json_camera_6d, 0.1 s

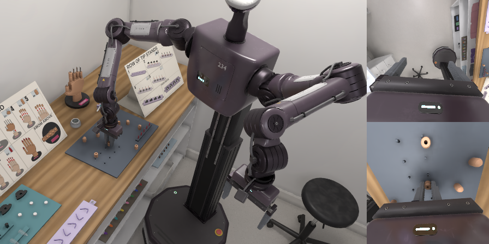R -351 97 1613, -16 73 67, -87 -42 25, 16. L 159 230 898, -15 73 66, -71 -55 44, 110. Base. Camera 2064, 15 -73 -66
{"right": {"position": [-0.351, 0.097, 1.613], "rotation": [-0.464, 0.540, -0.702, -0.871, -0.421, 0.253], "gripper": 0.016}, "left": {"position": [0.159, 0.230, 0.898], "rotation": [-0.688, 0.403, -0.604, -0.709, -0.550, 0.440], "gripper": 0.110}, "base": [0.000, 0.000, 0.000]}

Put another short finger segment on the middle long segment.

{"right": {"position": [-0.349, 0.082, 1.600], "rotation": [-0.464, 0.539, -0.703, -0.871, -0.421, 0.252], "gripper": 0.000}, "left": {"position": [0.159, 0.230, 0.898], "rotation": [-0.687, 0.402, -0.605, -0.709, -0.550, 0.440], "gripper": 0.110}, "base": [0.000, 0.000, 0.000]}
